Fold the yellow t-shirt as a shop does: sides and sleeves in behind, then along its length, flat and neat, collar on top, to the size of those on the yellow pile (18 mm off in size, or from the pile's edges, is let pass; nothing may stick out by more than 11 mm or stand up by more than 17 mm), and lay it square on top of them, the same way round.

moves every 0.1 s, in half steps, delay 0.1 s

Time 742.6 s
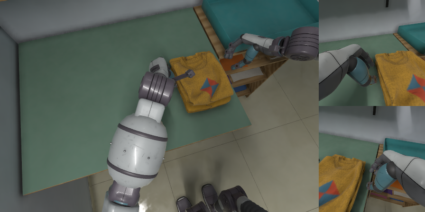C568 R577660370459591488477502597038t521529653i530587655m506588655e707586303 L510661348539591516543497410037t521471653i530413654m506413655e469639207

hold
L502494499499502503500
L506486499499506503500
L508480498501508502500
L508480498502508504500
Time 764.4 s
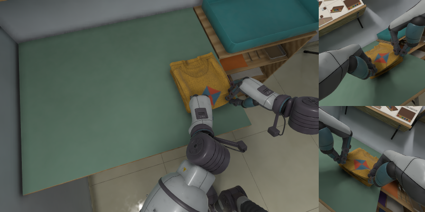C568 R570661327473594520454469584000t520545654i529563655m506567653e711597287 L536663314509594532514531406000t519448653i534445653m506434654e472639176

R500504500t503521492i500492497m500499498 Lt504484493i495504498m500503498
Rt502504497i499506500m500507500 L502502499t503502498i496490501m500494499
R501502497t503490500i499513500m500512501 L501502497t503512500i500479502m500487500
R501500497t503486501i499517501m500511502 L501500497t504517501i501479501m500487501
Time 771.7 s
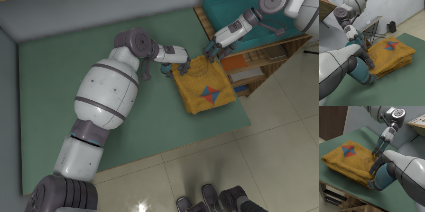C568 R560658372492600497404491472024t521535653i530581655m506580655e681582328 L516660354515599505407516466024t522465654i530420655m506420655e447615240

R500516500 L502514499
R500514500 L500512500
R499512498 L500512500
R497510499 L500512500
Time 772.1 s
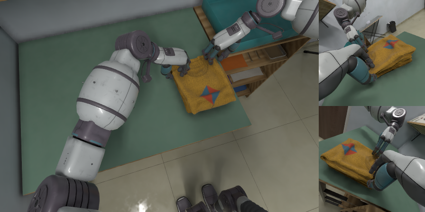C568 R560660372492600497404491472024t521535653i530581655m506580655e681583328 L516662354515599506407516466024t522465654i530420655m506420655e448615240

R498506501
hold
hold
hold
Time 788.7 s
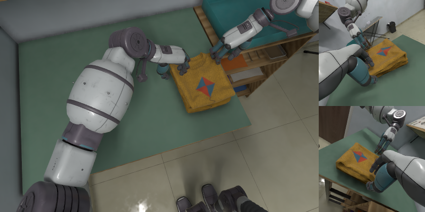C568 R567653365492600498404492472038t521528653i530587654m505587655e691578323 L514654348515599506407516466038t522472654i530413655m506412655e443613234

R516500453e532486483 L518502452
R515500451 L519498451
R517500450 L518498449
R515500451 L518500452
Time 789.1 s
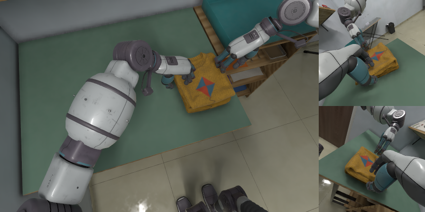C568 R571653355492600498404492472038t521528653i530587654m505587655e697576319 L518654337515599506407516466038t522472654i530413655m506412655e440613226

R515498456 L517502455
R514498458 L517500459
R514502463 L513500461
R512504467 L511504465
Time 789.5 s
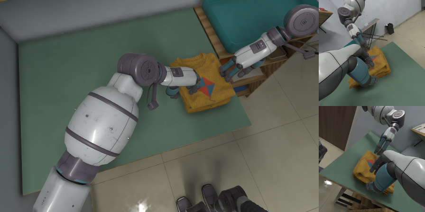C568 R574653345492600498404492472038t521528653i530587654m505587655e703574315 L522654327515599506407516466038t522472654i530413655m506412655e438614219

R511504469 L511508469
R509508475 L509510475
R507508478 L506508481
L503506489
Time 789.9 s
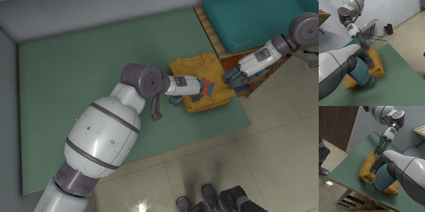C568 R576654338492600497404492472038t521528653i530587654m505587655e705573312 L524656321515599506407516466038t522472654i530413655m506412655e437614214

R501500497
R500500500
hold
hold
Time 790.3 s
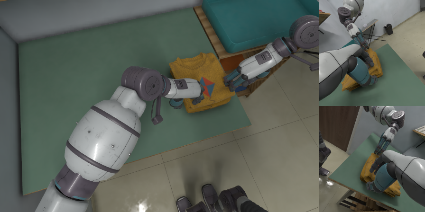C568 R576654338492600497404491472038t521528653i530587654m505587655e706573312 L524656320515599506407516466038t522472654i530413655m506412655e437614214

R500504500 L502504499
R500508500 L501508497
R502514499e499498503 L500512496
R502516499 L498512496
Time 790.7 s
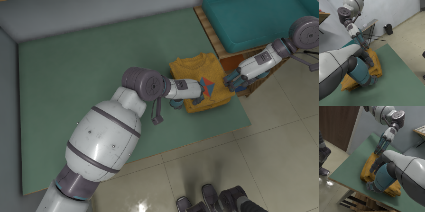C568 R576655337492600497404491472038t521528653i530587654m505587655e705574312 L524657320515599506407516466038t522472654i530413655m506412655e437614213

R502516499 L501516497
R503518496 L501516497
R503518496 L500516496
R504516498 L498514496
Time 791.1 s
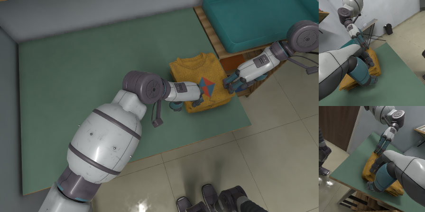C568 R577659337492600497404491472038t521528653i530587654m505587655e705575312 L524661319515599506407516466038t522472654i530413655m506412655e438615212

R504514498 L499514498
R501510497 L500510500
R501506497 L500506500
hold
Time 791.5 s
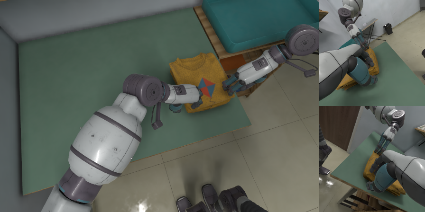C568 R577662337492600497404491472038t521528653i530587654m505587655e705575312 L524663319515599506407516466038t522472654i530413655m506412655e438616211

Lm500501500
Rm501500500
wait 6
Rm499500500
hold
R500500500 L500498500
R500494500 L500494500m500500499
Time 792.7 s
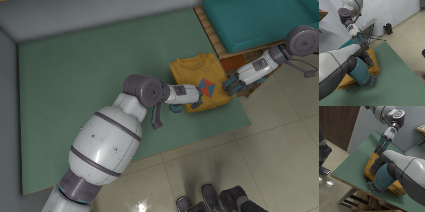C568 R577662336492600497404491472038t521528653i530587654m505587654e705575312 L524663319515599506407516466038t522471653i530413655m506413655e438616211

R501488502 L500490500
R499484503 L500486500
R498482501 L500484500m500500501
R500480500 L500482500
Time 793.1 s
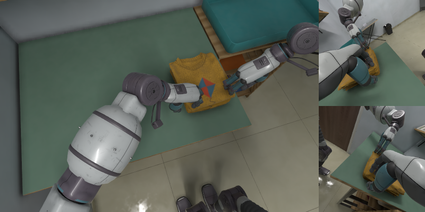C568 R577659337492600497404491472038t521528653i530587654m505587654e706575312 L524661319515599506407516466038t522471653i530413655m506413654e438615212

R500482500 L500482500
R500484500 L500486500
R500488500 L502490499
hold
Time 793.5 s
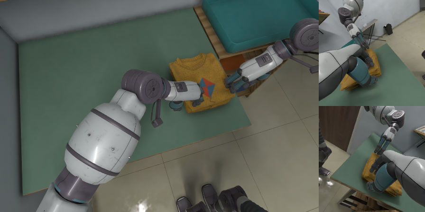C568 R577655336492600497404491472038t521528653i530587654m505587654e706573312 L524657318515599506407516466038t522471653i530413655m506413655e437614212

hold
hold
R501498506498508501500 L497498506497492499500
R500496513496516502500 L495496512495484496500
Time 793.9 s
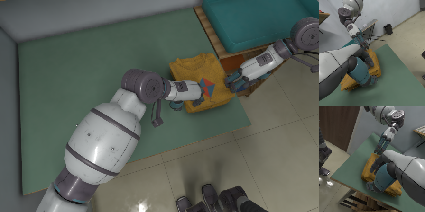C568 R577655337492600497404491474038t521528653i530587654m505587654e707573311 L524657319515599505408516463038t522471653i530413655m506413655e437614212

R500494516494520501500 L493494513495480496500
R500494516492522502500 L493494513495478496500
R500496518492524502500 L491494516494474494500
R501496520493526504500 L491494516494474494500
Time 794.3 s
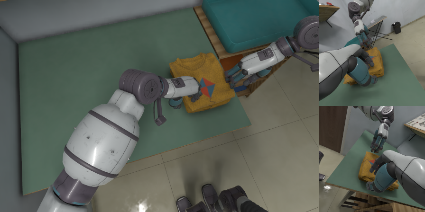C568 R577654340490599493401489489038t521528653i530587654m505587654e708572311 L523656322518598504415517450038t522471653i530413655m506413655e437614211

R501496520493526504500 L491494516494474494500
R500496521492528502500 L492494518494472494500
R501498522492530502500e505490497 L492498518494470494500
R501498522492530502500 L490498519494470492500
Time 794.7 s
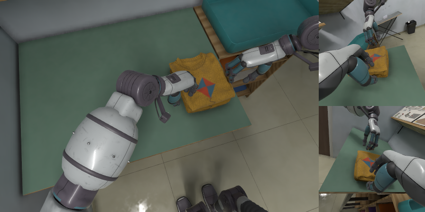C568 R577653345486598489402487513038t521528653i530587654m505587654e710570309 L521654326522597503431518430038t522471653i530413655m506413655e439616208

R501498522492530502500 L490498519494468492500
R501502522490532503500 L490502519492468493500
R500500525490532503500 L489502522494468494500
R502500524492532502500 L489500522494466494500
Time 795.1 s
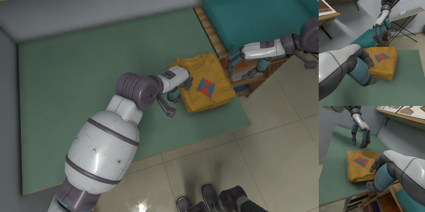C568 R577653350481597486408487537038t521528653i530587654m505587654e711570308 L518654331527596504451518415038t522471653i530413655m506413655e442619205

R502502524492532502500 L490502519492466493500
R502502524492534502500 L490500519492468493500
R500502525490534503500 L490502519494468492500
R500502525491532505500 L489502522494466494500
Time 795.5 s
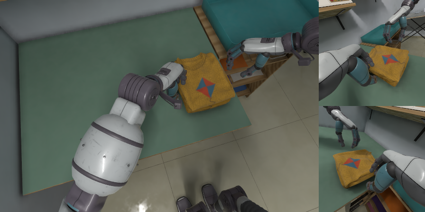C568 R577653355476596484418489557038t521528653i530587654m505587654e712571307 L516654334531595505471515405038t522471653i530413655m506413655e445623204

R502504524492532502500 L490504519493466495500
R501502522492532502500 L490502519493468495500
R501502522492532502500 L490502519493468495500
R500504521492532502500 L492502518493470495500
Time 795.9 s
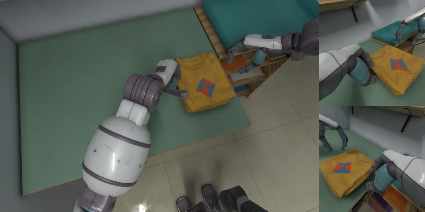C568 R577653361469594484437493577038t521528653i530587654m505587654e712576304 L514655340535593509500509400038t522471653i530413655m506413655e455631204

R500508521492530502500e495520496 L492506518494470494500
R500512521492528502500 L492510518494470494500
R501516520492526502500 L493516517493472495500
R500514518494526501500 L492514518494474497500
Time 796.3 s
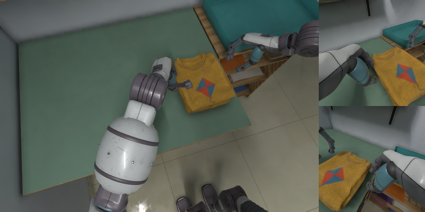C568 R577656365464592485455497589038t521528653i530587654m505587654e710580303 L512656344538592512522504403038t522471653i530413655m506413655e464637205

R500518516494524501500 L492518515495476496500
R500520516494524501500 L493518513495478496500
R500518513494522501500 L495516512495480496500
R499514512496518502500 L497514511496482497500
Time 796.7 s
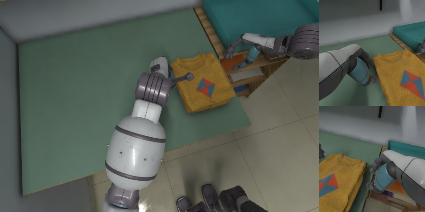C568 R577659369461591486470501595038t521528653i530587654m505587654e708585302 L511660346539591515537499407038t522471653i530413655m506413655e470640205

R502510508498510501500 L497510506497488499500
hold
hold
hold
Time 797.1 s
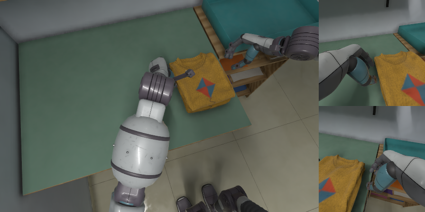C568 R577660370459590488476503597038t521528653i530587654m505587654e707588301 L510661348539591516543497410038t522471653i530413655m506413655e474642206

hold
R496494500502492499500t500501500i500498500m500498500
R493488499505484497500t500504500i500496500m500495500
R492484502506480499500i500496500
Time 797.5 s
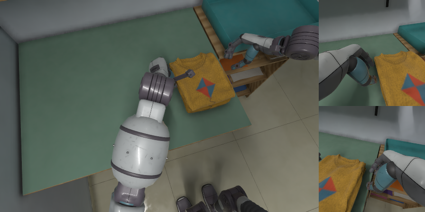C568 R576660370461591487472502596036t521529653i530586654m505586654e707588302 L510661348539591516543497410038t522471653i530413655m506413655e474642206

R491486500506478499500t500504500i500495500m500495500
R492486502506476499500t500504500i500496500
R492486502508474498500
R490488503508474498500t500501500
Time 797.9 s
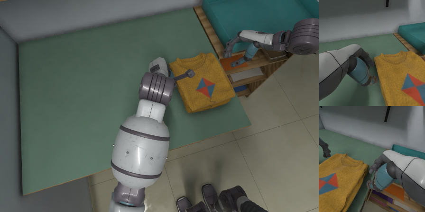C568 R575656370464592485456497590026t522534653i530580654m505580655e707584305 L510661348539591516543497410038t522471653i530413655m506413655e474642206

R489490501508474498500t500506499i500496499m501497499
R488494499508472498500t500501500i500499500m501500500e492476523
R488496499508470498500t500502500i500498500m500499500
R488498502508468498500t500499501i500502501m500501501
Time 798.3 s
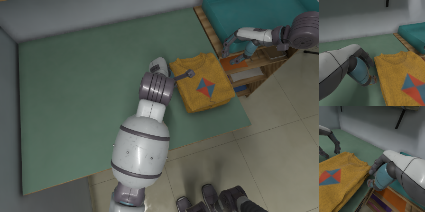C568 R572655370470594485436492576021t522537653i530578654m506579654e705578310 L510661348539591516543497410038t522471653i530413655m506413655e474642206

R487500500508468498500
R488498502510468497500
R488498499510468497500
R488498499510466497500
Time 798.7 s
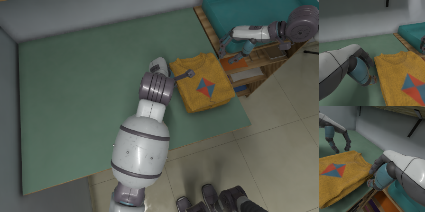C568 R570655370476596485419489558022t522537654i530579655m506580655e702576315 L510661348539591516543497410038t522471653i530413655m506413655e474642206

R486498499510466497500
R487498500511466499500
R487500500510464497500
R487500500510466497500
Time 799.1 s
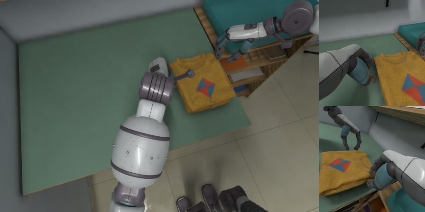C568 R567654370481597487408487537022t522537654i530580655m506580655e699576317 L510661348539591516543497410038t522471653i530413655m506413655e474642206

R486500499510466497500
R487500500510466497500e474504519
R486500499510468497500
R488502502510470497500
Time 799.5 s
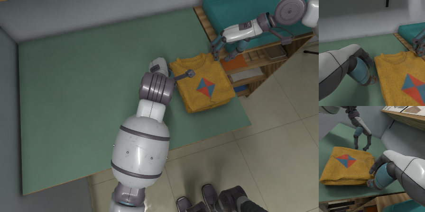C568 R564654370486599491401487508022t522537654i530580655m506580655e692578322 L510661348539591516543497410038t522471653i530413655m506413655e474642206

R486504499508470498500
R487504500508470498500
R488504499508470498500
R491504500507472496500
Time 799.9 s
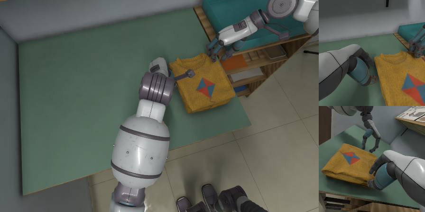C568 R562655370489599494402489485022t522537654i530580655m506580655e686580325 L510661348539591516543497410038t522471653i530413655m506413655e474642206

R493504499507474496500
R497508499505484497500
R499510498502494499500
R499512498
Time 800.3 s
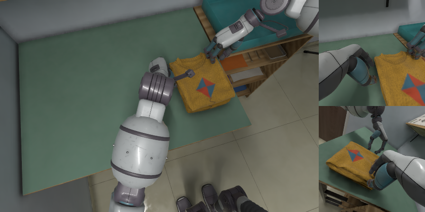C568 R561657370492600497404491472022t522537654i530580655m506580655e682582327 L510661348539591516543497410038t522471653i530413655m506413655e474642206

R499512498
R500514500
R500514500e497498504
R500514500
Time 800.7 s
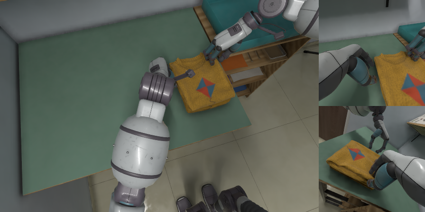C568 R561660370492600497404491472022t522537654i530580655m506580655e682583327 L510661348539591516543497410038t522471653i530413655m506413655e474642206

R501512502
R500508500
hold
hold
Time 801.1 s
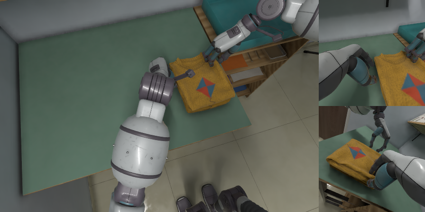C568 R561662370492600497404491472022t522537654i530580655m506580655e681583327 L510661348539591516543497410038t522471653i530413655m506413655e474642206

Rt500503500i500497500m500497500
Rt500506500i500494500m500494500
Ri500494500
Rt500506500i500493500m500494500
Rt500505499i500493499m500494499
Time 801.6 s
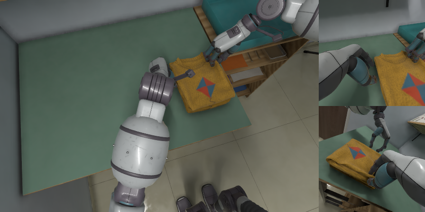C568 R561662370492600497404491472012t522542654i530574655m506575655e681583327 L510661348539591516543497410038t522471653i530413655m506413655e474642206

Rt499505499i500493499m500494499
Rt499505500i500494500m500494500
Ri500495500m500495500
Rt500505500i500493500m500494500
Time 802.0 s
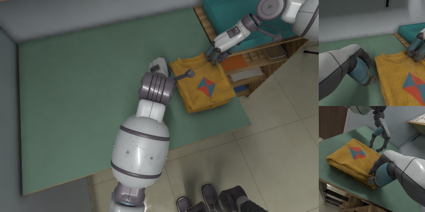C568 R561662370492600497404491472002t521546654i530568656m506568655e681583327 L510661348539591516543497410038t522471653i530413655m506413655e474642206

Rt500507499i500492498m500493499
Rt500505499i500495499m500498499
Rt501516495i499489496m500494497
Rt502526491i499482493m501491495
Rt503532487i498478491m501489494
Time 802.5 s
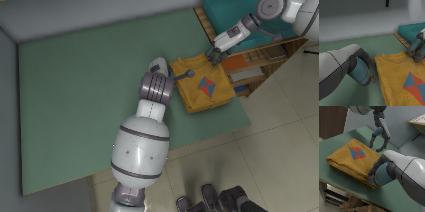C568 R561662370492600497404491472000t521546654i530566656m506565655e681583327 L510661348539591516543497410038t522471653i530413655m506413655e474642206

Rt503531488
Ri495480492
Ri490485493
R500500500
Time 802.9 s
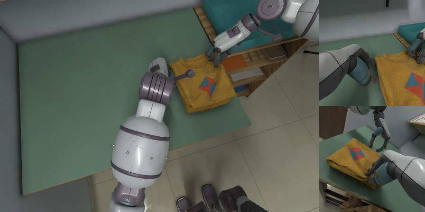C568 R561662370492600497404491472000t521548654i538561655m506564655e681583327 L510661348539591516543497410038t522471653i530413655m506413655e474642206

Ri492484493
Ri498480492
R498500501m501489495
hold
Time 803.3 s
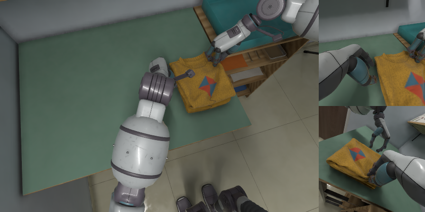C568 R561662370492600497404491472000t519548654i534563655m506565655e681583327 L510661348539591516543497410038t522471653i530413655m506413655e474642206

Ri494483492
hold
Ri493485493
hold
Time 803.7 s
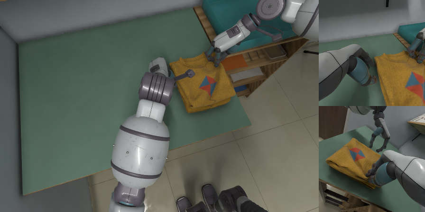C568 R560661370492600497404491472000t519548654i536559654m506565655e681583327 L510661348539591516543497410038t522471653i530413655m506413655e474642206

hold
Ri494483492
hold
R500498500
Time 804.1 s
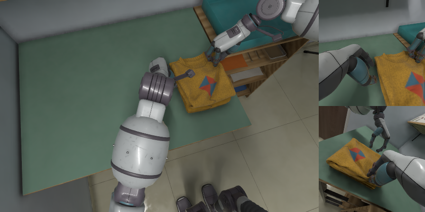C568 R560661370492600497404491472000t517549653i530563655m506566656e681583327 L510661348539591516543497410038t522471653i530413655m506413655e474642206

R503496501i500480492
R503494501
R503494501
R504496503m501487494
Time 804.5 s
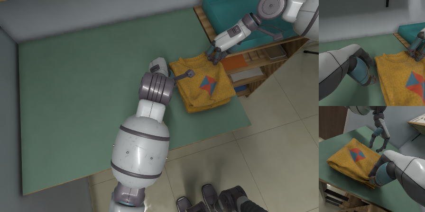C568 R561660370492600497404491472000t515548654i527563655m506567656e682582327 L510661348539591516543497410038t522471653i530413655m506413655e474642206

R506498503
R507498505
R507498505
R506500503
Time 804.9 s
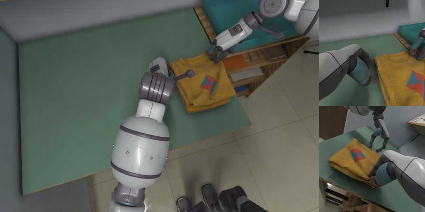C568 R562660371492600497404491472000t515548654i527563655m506566656e683582327 L510661348539591516543497410038t522471653i530413655m506413655e474642206

R506500503
hold
hold
hold
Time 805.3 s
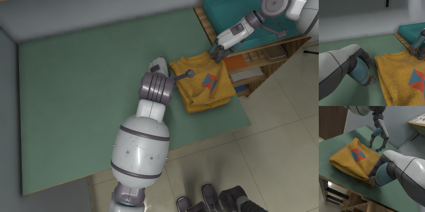C568 R563660372492600497404491472000t515548654i527563655m506566656e683582327 L510661348539591516543497410038t522471653i530413655m506413655e474642206

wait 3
R499502498
hold
R498504496
R497504495
